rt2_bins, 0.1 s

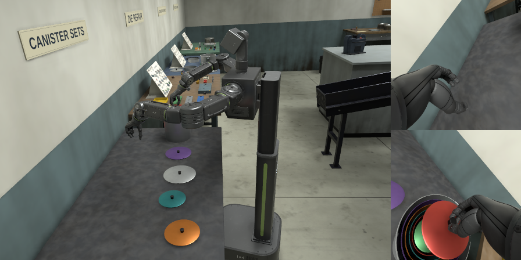R 543 -190 239, 0 0 -100, 87 50 0, 7, tips 12 28 104, 20 50 105, 5 47 105, -8 36 47, -18 35 43. L 526 375 272, 0 0 -100, -97 26 0, 44, tips 12 -11 104, 20 -68 105, 5 -68 105, -8 -34 55, -18 -33 50. Base. Camera -238 1545 908, 32 -85 -41, -94 -33 -5

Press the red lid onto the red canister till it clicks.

0 128 128 123 131 129 128 255 128 128 128 128 128 128 128 128 128 128 128 128 128 128 128 128 128 128 128 128 128 114 128 128 128 128 128 128 128 128 128 128 128 128 128 128 128 128 128 128
